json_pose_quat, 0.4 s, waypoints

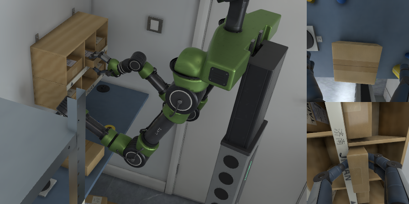R 685 -54 359, 98 21 4, -4 -1 100, 34, tips 0 -25 144, 12 26 146, -12 26 146. L 582 220 110, 7 5 -100, 11 -99 -4, 126, tips 0 102 128, 12 -103 128, -12 -101 129. Base. Camera -300 1294 1320, 35 -74 -57, -86 -49 11
{"right": {"position": [0.685, -0.054, 0.359], "rotation": [0.453, 0.436, 0.537, 0.562], "gripper": 0.034, "thumb": [0.000, -0.025, 0.144], "index": [0.012, 0.026, 0.146], "middle": [-0.012, 0.026, 0.146]}, "left": {"position": [0.582, 0.220, 0.110], "rotation": [0.021, -0.998, -0.054, -0.037], "gripper": 0.126, "thumb": [0.000, 0.102, 0.128], "index": [0.012, -0.103, 0.128], "middle": [-0.012, -0.101, 0.129]}, "base": [0.000, 0.000, 0.000]}

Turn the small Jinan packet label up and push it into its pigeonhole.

{"right": {"position": [0.679, -0.056, 0.359], "rotation": [0.452, 0.438, 0.541, 0.559], "gripper": 0.037, "thumb": [0.000, -0.027, 0.144], "index": [0.012, 0.028, 0.146], "middle": [-0.012, 0.028, 0.146]}, "left": {"thumb": [0.000, 0.102, 0.127], "middle": [-0.012, -0.103, 0.128]}}
